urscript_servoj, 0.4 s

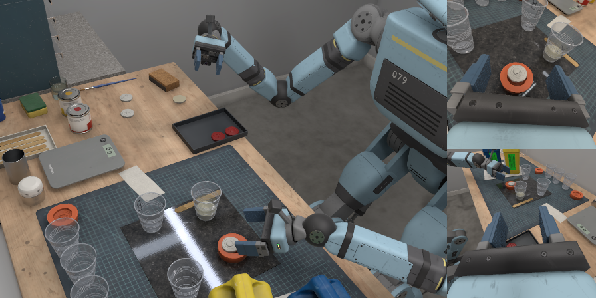R joints 25 27 19 107 94 -85 128, 579 -402 242, 49 86 -15, 87 -45 21, 54. L joints 56 33 -65 92 -138 25 21, 739 89 93, 70 -64 -30, -68 -74 0, 94. Torso joints 294. Camera 1185 700 987, -40 -65 -65, -87 50 3
servoj([0.4336, 0.4789, 0.3302, 1.8669, 1.6437, -1.4885, 2.2377]) # right
rq_move(109) # right
servoj([0.9778, 0.5804, -1.1278, 1.6096, -2.4092, 0.4330, 0.3685]) # left
rq_move(0) # left
set_torso([0.294])

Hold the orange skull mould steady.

servoj([0.5271, 0.4454, 0.0893, 1.8905, 1.3954, -1.4488, 2.4113]) # right
servoj([0.9505, 0.5250, -1.1488, 1.5097, -2.4260, 0.3660, 0.3395]) # left
set_torso([0.296])
